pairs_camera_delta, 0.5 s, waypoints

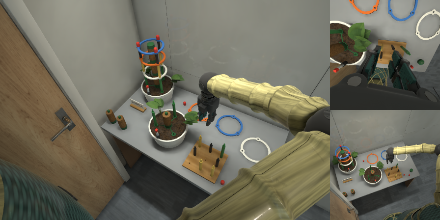R 199 39 965, 10 63 77, 72 49 -49, 32. Base. Camera 1051, -10 -63 -77

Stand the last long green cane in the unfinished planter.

position x=+79 y=+74 z=-23 rotation rx=-0.2 ry=+0.0 rz=+0.0
